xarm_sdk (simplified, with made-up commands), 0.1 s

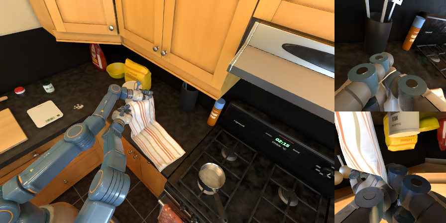R 648 275 1165, 82 55 -14, -53 83 14, 0, tips 0 4 110, 24 0 115, -22 -8 110. L 816 260 1171, 83 -45 -34, -36 -89 29, 0, tips 0 -1 113, 22 -5 118, -22 -4 117. Camera 296 -293 1870, 53 41 -74, 67 -74 8
right.set_servo_cartesian([648.4, 274.7, 1164.7, 134.5, 78.4, 167.7])
right.set_gripper_position(0)
right.move_thumb(0.0, 4.2, 110.3)
right.move_index(23.5, 0.1, 114.9)
right.move_middle(-22.0, -7.8, 109.8)
left.set_servo_cartesian([816.2, 259.8, 1171.3, 139.4, -63.2, 15.6])
left.set_gripper_position(0)
left.move_thumb(0.0, -0.9, 112.8)
left.move_index(22.1, -4.7, 117.7)
left.move_middle(-22.0, -4.5, 116.9)

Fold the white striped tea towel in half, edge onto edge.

right.set_servo_cartesian([648.2, 276.9, 1166.2, 134.2, 78.5, 167.6])
right.move_thumb(0.0, 13.2, 101.8)
right.move_index(15.4, -10.4, 107.1)
right.move_middle(-15.6, -10.7, 108.1)
left.set_servo_cartesian([817.5, 261.1, 1172.7, 139.4, -63.1, 16.1])
left.move_thumb(0.0, -12.8, 103.0)
left.move_index(15.2, 6.4, 110.9)
left.move_middle(-15.6, 4.9, 110.4)
